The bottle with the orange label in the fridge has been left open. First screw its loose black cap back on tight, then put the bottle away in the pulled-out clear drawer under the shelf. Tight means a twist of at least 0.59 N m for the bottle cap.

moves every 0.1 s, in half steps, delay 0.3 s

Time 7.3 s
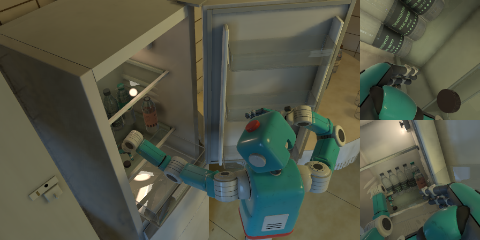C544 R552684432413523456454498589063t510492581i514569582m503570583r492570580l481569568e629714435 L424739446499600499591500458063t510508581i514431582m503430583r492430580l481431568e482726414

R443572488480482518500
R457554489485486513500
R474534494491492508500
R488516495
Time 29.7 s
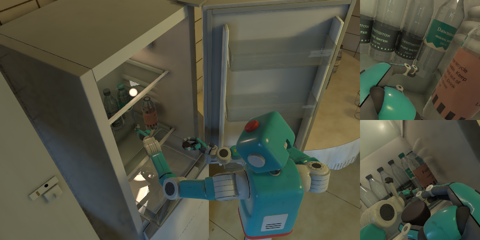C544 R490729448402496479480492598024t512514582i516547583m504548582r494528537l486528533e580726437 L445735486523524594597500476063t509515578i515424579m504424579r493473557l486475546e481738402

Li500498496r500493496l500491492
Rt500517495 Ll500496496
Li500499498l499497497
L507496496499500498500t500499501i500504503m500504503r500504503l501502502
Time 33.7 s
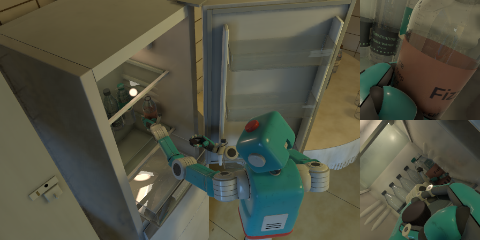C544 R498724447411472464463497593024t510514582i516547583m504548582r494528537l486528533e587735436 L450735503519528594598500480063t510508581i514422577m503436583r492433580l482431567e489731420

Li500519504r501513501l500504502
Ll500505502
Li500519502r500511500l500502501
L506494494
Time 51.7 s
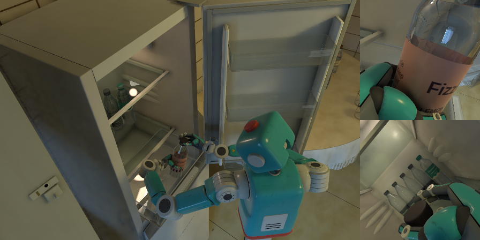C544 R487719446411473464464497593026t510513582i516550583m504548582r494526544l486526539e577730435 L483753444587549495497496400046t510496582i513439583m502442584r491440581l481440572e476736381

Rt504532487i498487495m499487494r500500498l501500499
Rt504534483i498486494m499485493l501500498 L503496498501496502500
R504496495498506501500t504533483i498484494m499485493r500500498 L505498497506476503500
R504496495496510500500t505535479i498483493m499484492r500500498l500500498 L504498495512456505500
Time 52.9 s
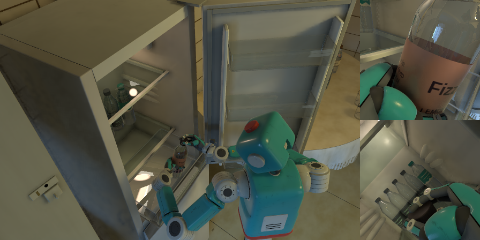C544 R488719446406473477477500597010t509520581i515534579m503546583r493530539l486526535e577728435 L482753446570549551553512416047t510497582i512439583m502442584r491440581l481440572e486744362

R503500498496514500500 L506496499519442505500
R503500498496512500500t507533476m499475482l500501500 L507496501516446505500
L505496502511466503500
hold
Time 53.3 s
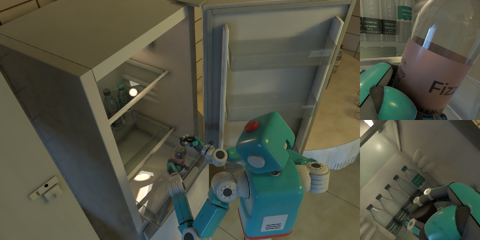C544 R487719447405473488487503599009t509521580i515534579m503547583r493530539l486527534e575728435 L481753446541543581581523447047t510497582i512438583m502442584r491440581l481440572e501754359

hold
hold
Rt506528484i499498500m499479488
Rt502510497i500499500m500492497r500499500
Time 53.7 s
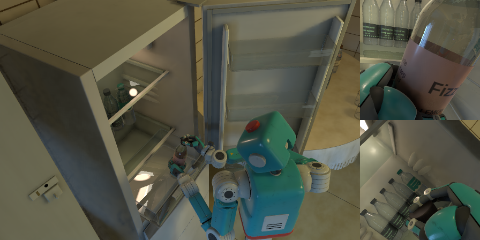C544 R488719447404473494492505600009t508522580i515534579m504546583r493530539l486527534e574728434 L481753447518537591592528471047t509497582i513438583m502442584r491440581l481439571e519762366

Rt500499500i500501500m500501500r500500501
Rt500497500i500503500m500503500r500501500
Rt500496500i500505501m500504500
Rt501484501i501520503m500514499r500499501l500500501
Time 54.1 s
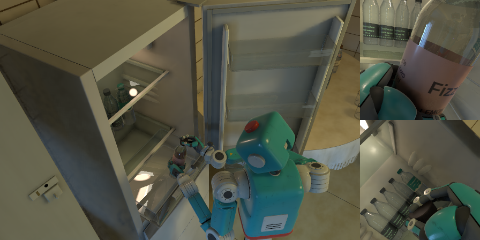C544 R487719447404473494492505600010t508521580i515535580m504547583r493530539l486527534e574728434 L481753447518537591592527471047t509497582i513438583m502442584r491440581l481439572e519762366

Ri501525502m500512498r500497503l500499504
Rt501490501i500526500m500505499l500499503
Ri499512499m500498499r500497503
Ri500499500m500497500r500498503l500500501
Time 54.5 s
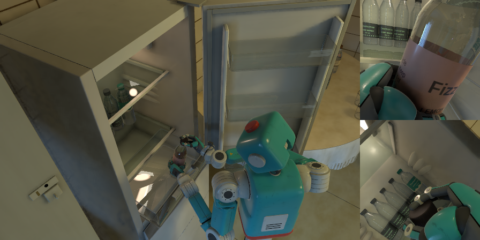C544 R487719447404473494492505600024t508514581i516541581m504554584r493531540l486527534e574728434 L481753447518537591592527471046t509497582i513439584m502442584r491441581l481440572e519762366

Ri500494501l500500501
Rl500500501
hold
Rr501500501
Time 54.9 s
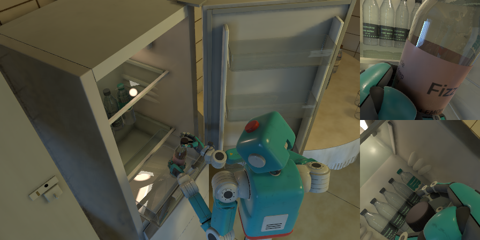C544 R488719447404473494492505600047t509504582i516563582m504559582r493526543l486526537e574728434 L481752447518536591592528471047t509497582i513439584m502442584r491440581l481439572e519762366

hold
Rl501499501
hold
hold
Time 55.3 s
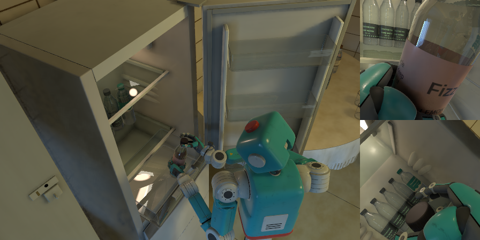C544 R487719447404473494492505600045t509504582i516558582m504558582r493526544l485526538e574728434 L481752447518536591592527471047t509497582i513439584m502442584r491440581l481439572e519762366

L501498497
hold
hold
R503498498r499500500
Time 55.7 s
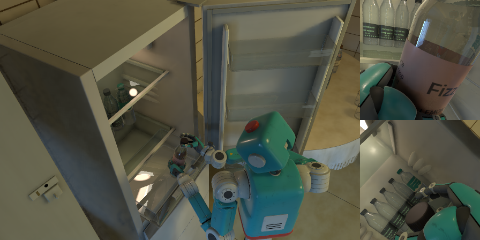C544 R488719447404473494492505600045t509504582i516558582m504558582r494526544l486526539e574728434 L481752447518536591592527471047t509497582i513439584m502442584r491440581l481439572e519762366

hold
R506500499500498500500 L503496498496514500500
R509504500503492501500r500501500 L503496498488542500500e386454456
R508504498504488503500r500501499 L503496496486554499500
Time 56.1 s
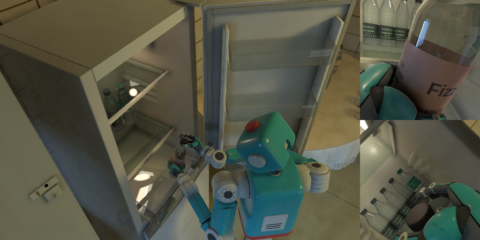C544 R487719447404473494492505600045t509504582i516558582m504558582r494526544l486525539e574728434 L481753447518536591592528471047t509497582i513439584m502442584r491440581l481439572e519762366

R505502497504490503500 L501496497487548498500
R506498499503492501500 L503496496489538497500
R507498501503492501500 L506496499489534497500e411410502
R506496499503490501500 L504498500485540497500e443446521
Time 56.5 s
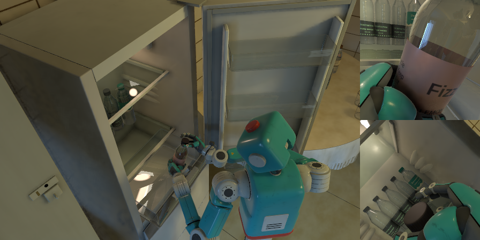C544 R488720447405472488487504599045t509504582i516558582m504558582r493527544l486525539e575729434 L482753447539542582582524448046t508497582i513439584m502443584r491440581l481439572e501753359

R503498498503486501500 L503496501484552495500
R503498498504484503500 L504490500484566493500
R503498498505484502500 L505492497484570493500t504454484r501510500
R503498496505484502500 L504494495483570494500
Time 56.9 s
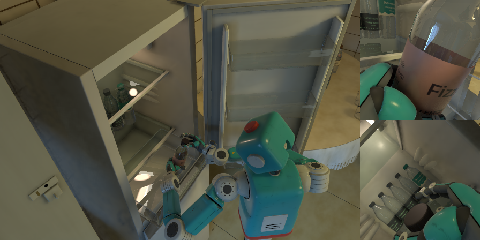C544 R489720447406472482480502598045t509504582i516558582m504558582r493527543l486525539e577729435 L482754446561549563564516425046t508497582i513439584m502443584r491440581l481439572e483737358

R503498496505484502500 L505494497481570495500
R505498497503488501500 L503492496486554496500
L502492495493526499500
hold
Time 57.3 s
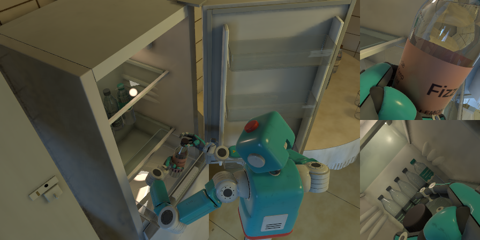C544 R488720447409472470469498595045t509504582i516558582m504558582r493527543l486525539e578730435 L483754445584550520521503402046t508497582i513439584m502443584r492440581l481439572e477736371

hold
hold
hold
Lt505454484r500509499l500504501
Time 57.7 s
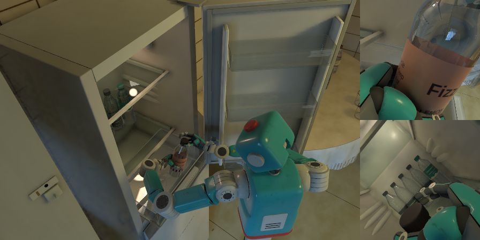C544 R488720447411472465464497593045t509504582i516558582m504558582r493527543l486525539e578731435 L483753445587550495497496400046t508497582i513439584m502443584r492440581l481439572e474732380

hold
hold
hold
R501496490502500499500 L505494493501500497500
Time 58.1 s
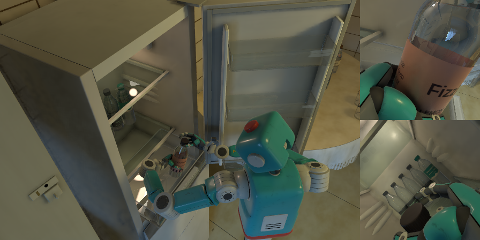C544 R488720447411472465464497593045t509504582i516558582m504558582r493527543l486525539e578731435 L483753445587550495497496400046t509497582i513439584m502443584r491440581l481439571e474732380

R499494489t500504500i500494500m500495500
R500494491
Rt500504500i500494500m500495500
Rt500504500i500495500m500495500
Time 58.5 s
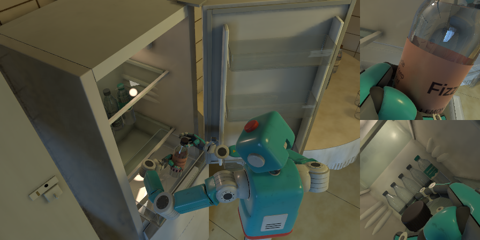C544 R488720447411472465464497593045t509504582i516558582m504558582r493527543l486525539e578730435 L483753445587549495497496400046t510497582i513439584m502443584r491441581l481440572e474732380

Rt500504500i500495500m500496500
Rt500504500i500495500m500495500
Rt500504500i500496500m500496500
Rt500505500i500496500m500496500
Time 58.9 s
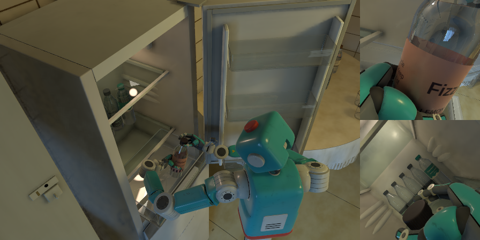C544 R488720446411473464464497593033t510508582i516551583m504552582r493527543l486525539e578730435 L483753444587548495497496400046t510497582i513439584m502443584r491441581l481440572e474733380

Rt500505500i500499500m500496500
Rt501500500i500501500m500496500
Rt501509498i499495499m500497499 Lt503454484r501510500l502504501
Rt503527490i498486496m500489495r500500499l500500499
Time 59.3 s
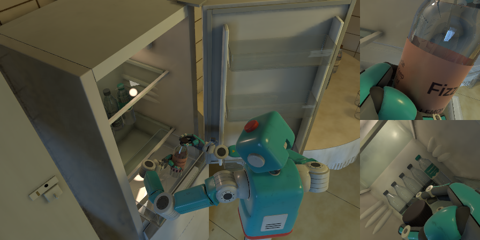C544 R488720446411473464464497593023t510513582i516546583m504546583r493527543l486525539e578730435 L483753444587548495497496400046t510497582i513439584m502443584r491441581l481440572e474733380

Rt505539477i498479491m499482490r500500498l500500498
Rt506540473i498478490m499480488r500500498
Ri500479490m497480489r500500498l501500498 L504496495500496500500
R503496494498504501500t506539473r500501499 L504498495505476502500r500509499l500504501
R503498494497510502500l500500498 L504498495514456504500
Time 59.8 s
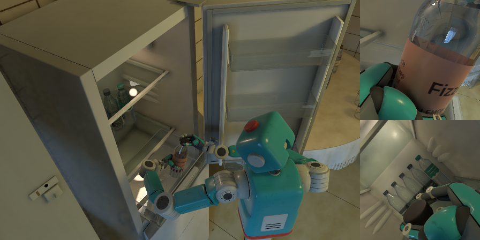C544 R488720446411473464464497593018t510516582i513544582m506544582r493528541l486526538e578730435 L483753445587548495497496400047t510498582i513439584m502443584r491441581l482440572e474733380

R505496493496512500500 L503496494516446505500
R505496493496514500500 L502496495516442505500
R504498495494514501500 L503496496516442505500
R503498498494514501500 L503496498516444505500e522502453
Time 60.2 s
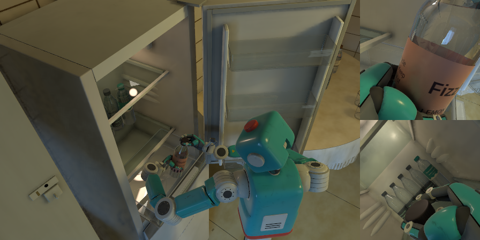C544 R487720447409473468467497594015t510517581i514542582m505542582r493530539l487526536e577730435 L483753445586549512513500401047t510498582i513439584m502443584r491441581l481440572e476735374

R503498498496510500500 L503496501514454504500
R503498496496508500500 L502498499508468502500
R503498496496506500500 L502498499508474502500
R503498496497506502500 L505498497508476502500e498490492
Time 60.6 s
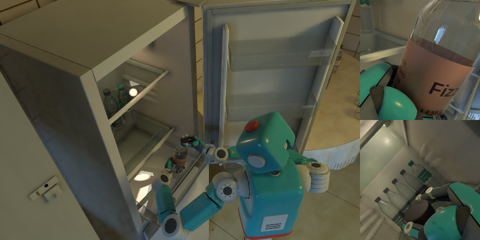C544 R488720446407473477476499597015t510517581i514542582m505542582r493531540l486525535e577729435 L483753445571548551552513415047t509498582i513439584m502443584r491441581l481439572e482738361

R504496495497508502500 L507496496510472501500
R503496494496510500500 L505496497513462502500e590604500
R504496495494512501500 L504496500514450504500
R505498497494512501500 L504498500515444503500
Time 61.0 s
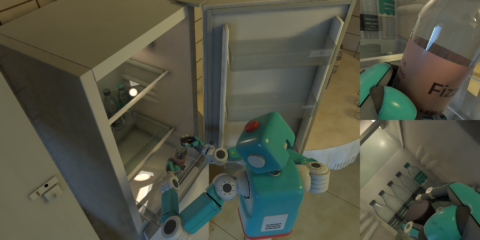C544 R488720447405473481480501598015t510517581i514542582m505542582r493531540l486525535e576729435 L482753446559546566567518428047t509498582i513439584m502443584r491441581l481439572e482734357

R503498498496512500500 L504498500514448501500
R501498497497508502500 L504500500507468501500
hold
hold
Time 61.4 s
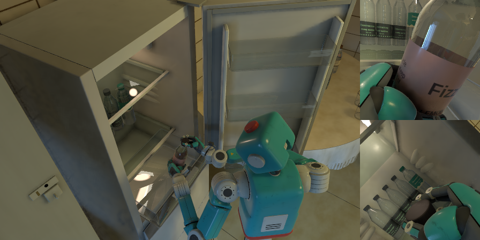C544 R488720447404473490489504599014t510518581i514542582m505542582r493531540l486525535e575729434 L481752446531539587587526458047t509498582i513439584m502443584r491440581l481439571e507756360

R502498495
Rt503529485i499486494m498487493r500499500
Rt501510498i500496499m499496499r500499500
Rt500499500i500501500m501501500r500500501
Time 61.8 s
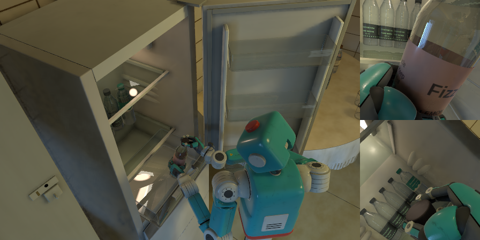C544 R488720447404473494492505600014t510518581i514542582m505542582r493531540l486525535e574729433 L481752447518536591592528471047t508498582i513439584m502443584r491440581l481439571e517761364

Rt501497500i500503500m503503500r500500501
Rt501496500i500504500m502505500
R503498498t501487500i500515500m501515499r500498501l500500502
Ri501514500
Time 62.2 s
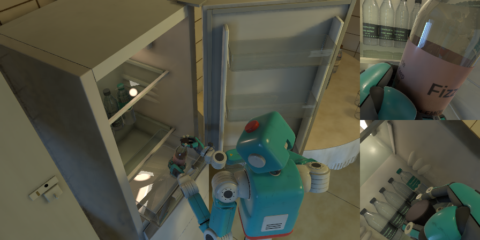C544 R488720447404473494492505600018t509516581i514544582m503543583r493530540l486525535e574729433 L481752447518536591592528471047t509498582i513439584m502443584r491440581l481439572e517761364

Rt500493500i501508500m500508500r500497502 L503496498
Ri501501500r500499501l500500501
Rl500500501
Rm499500500r500499501 L503496496498506501500
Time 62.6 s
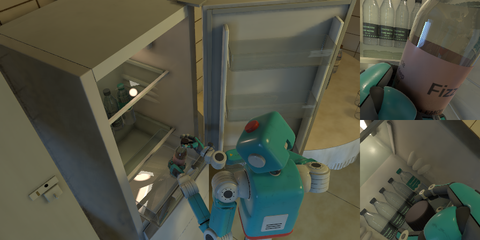C544 R487720447404473494492505600042t510505582i514557583m505556582r493529541l486525537e574729433 L481752447518536591592527471046t509497582i513439584m502443584r491441581l481440572e517761364

R501498497503494501500l500500501 L499498498493530499500
R501500497504488503500r501499501 L497498499486552496500
R501500497504488503500r501499502 L498498497485554497500
R501498497503490501500l501500501 L501496497487546498500e378392486
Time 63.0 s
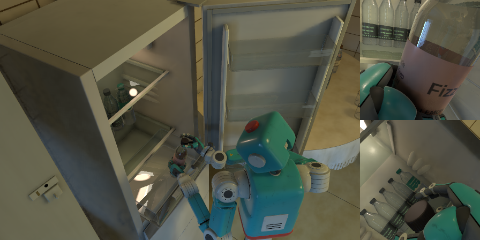C544 R488720447404472494492505600045t510503582i515558583m505558583r493528542l486525538e574729433 L481752447520537591591527469046t509497582i513439584m502443584r491441581l481440572e516761364

R506496499503490501500 L500498500487534498500r502510499e427430509
R508496498503488501500 L503498501485540497500e474492528
R506498499504486503500r499500500 L509494500484558495500
R503498498504486503500 L511490499484570493500
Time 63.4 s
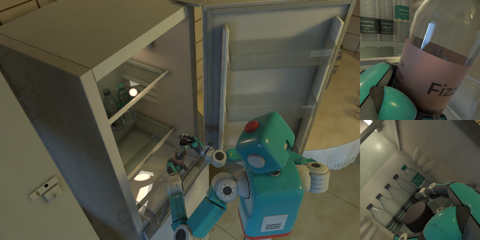C544 R487720446405472486484503599045t510503582i515558583m504558582r494526544l486525539e575729434 L481753446551544574574521436047t509498582i513439584m502443584r491441581l481440572e488742356

R503498496505484502500r500501499 L505492497484570493500
R502496495505484502500 L503494498483570494500
R503498496505484502500 L505494497481570495500
R505498497503488501500t500507500i500495500m500495500 L504494495486552496500
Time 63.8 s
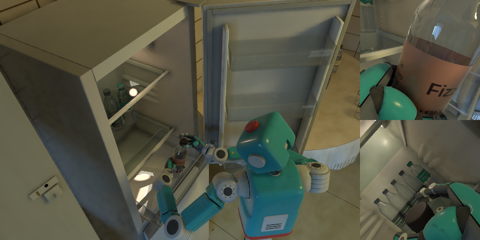C544 R488720447407471476475500597045t510503582i515558583m504558582r493526544l486525539e576729435 L482754446575549543545509411047t509498582i513439584m503443584r492441581l481440572e482740364

L502494495493526499500
Rt500506500i500495500m500495500
Rt500505500i500495500m500495500
Ri500495500m500495500
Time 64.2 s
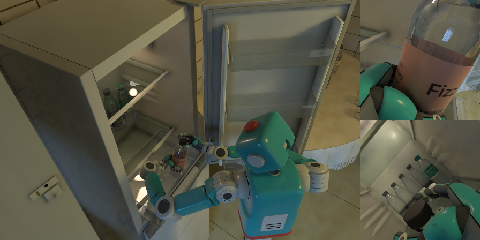C544 R487720447411472465464497593043t510505582i515557583m504557582r494527543l486525539e577730434 L483753445588548499500497400046t509498582i513440584m503443584r492441581l481440572e475735380

R504498495t500504500i500495500m500495500
Rt500503500i500495500m500495500
Rt500504500i500495500m500495500
Rt500499500i500499500m500499500
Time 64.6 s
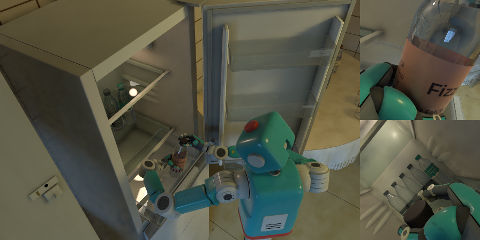C544 R487720446411472465464497593028t510512582i515550583m504550582r494527543l486525539e577730435 L483753445587548495496496400046t509497582i513440584m503443584r492441581l481440572e475734381

Rt502517495i499492497m500493497l500501499
Rt504533485i498484494m499485493r500500498l500500499
Rt506540474i498478491m499480489l500500498
R504496495500502500500i498480491r500500498 L504496495503486501500t505453484m500516496r500510500l501504501
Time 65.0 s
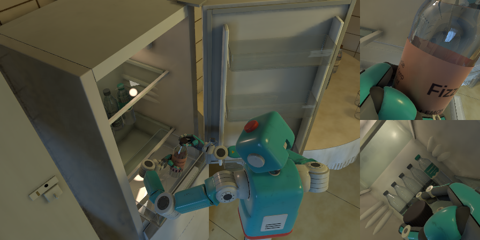C544 R487721447411472465464497593024t510513582i515547583m504547583r494527543l486525539e577731434 L482753445587548495497496400046t509497582i513440584m503443584r492441581l481440572e475734381

R504496495497508499500t506539474i499479491m500481490r500500499 L504496495511464503500
R505496493496512500500i498480491r500500499l501500498 L504496495516448505500
R504496491496512500500r500500499 L504496495516444505500
R503498494496514500500 L503494496516442505500
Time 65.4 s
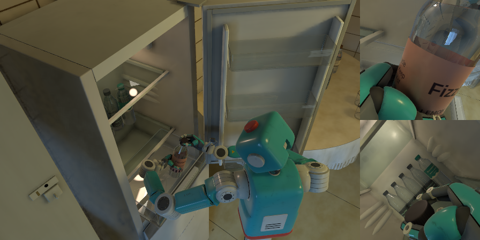C544 R487721447411472465465497593017t510517581i515543582m504543581r494529540l486525537e577730435 L482753445587549499500496400047t509498582i513440584m502443584r492441581l481440572e475734380

R503500496494514501500i497489494m500478486 L503496498516442505500
R503500496494512501500 L503496498515448506500
R504498495496510500500 L502494499512456505500t503453484r501508499
R502498495496510500500 L502494499511462503500
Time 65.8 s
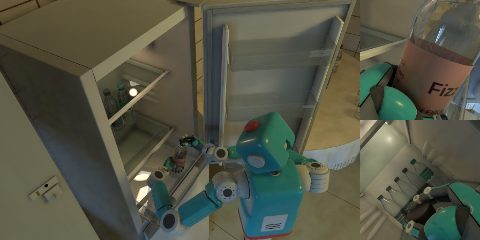C544 R487720446408472474473499596012t509519581i516537581m502545583r493531540l487525535e577729435 L482753446579549537539508408047t510498582i513440584m502443584r491441581l481440572e481740366

R502500495493510499500 L505496497513462502500e531526485
R503500496493510499500 L508496498515456503500
R504500495496512500500 L507494501516446505500
R504500495496514500500 L505496502516442505500
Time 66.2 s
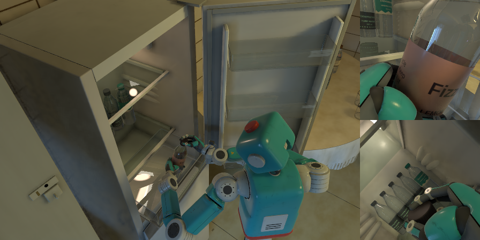C544 R487720447406472482481501598012t508519581i515538581m504544583r493531540l487525535e576729434 L481753446559547566567517428047t509498582i513439584m501443584r491441581l481440572e485739358

R504500495494512501500 L505496502514450504500
L505498502508472502500
hold
Ri499489496m499478485l500501499
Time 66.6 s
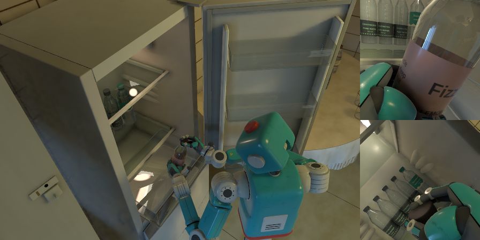C544 R487720447404473491490503599011t509520580i515538581m504544583r493531540l487525535e574729434 L481753446529539587587526459047t508498582i513439584m501443584r491441581l481439572e508758361

R500500496 L503496498
hold
hold
Rt505525487i498495498m500484491
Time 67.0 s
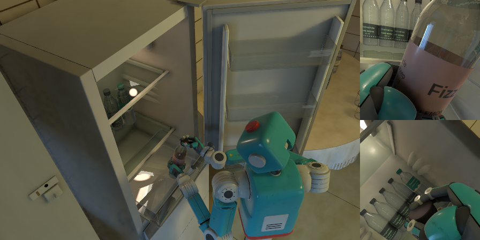C544 R487720447404472494492505600011t508520580i515538581m504544583r493531540l487526535e573729433 L480753447518536592591528471047t508498582i513439584m501443584r491440581l481439571e517761365

Rt501507498i499499499m500496498r500499500
Rt500499500i500502500m499501500r500500501
Rt500497500i500503500m498503500r500500501
Rt500494500i501507501m499505500l500500501 L503496498500500500500
